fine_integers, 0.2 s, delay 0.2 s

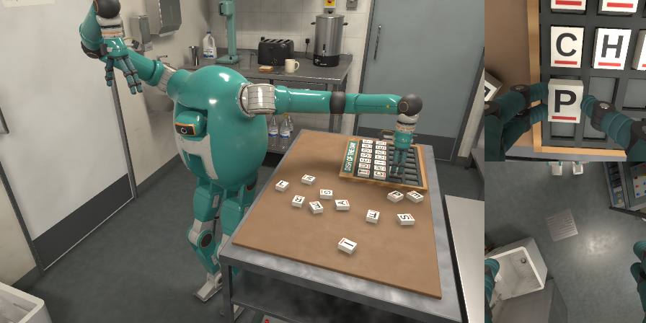R 369 -40 387, 0 0 -100, 0 100 0, 126, tips 0 -75 146, 12 74 147, -12 74 147. L -193 698 71, 2 0 -100, -95 -30 -2, 27, tips 0 22 145, 12 -22 147, -12 -22 146. Base. Camera 979 947 679, -68 -56 -47, -62 78 -2
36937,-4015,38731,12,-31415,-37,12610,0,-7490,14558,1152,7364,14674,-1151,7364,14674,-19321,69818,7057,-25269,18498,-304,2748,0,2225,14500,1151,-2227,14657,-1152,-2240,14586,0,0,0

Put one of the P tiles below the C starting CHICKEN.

36958,-4013,38724,13,-31414,-30,12610,0,-7487,14559,1152,7360,14675,-1151,7360,14675,-19335,69938,6727,-25295,18468,-230,1272,0,1412,14258,1152,-1450,14466,-1151,-1637,14402,4,4,1
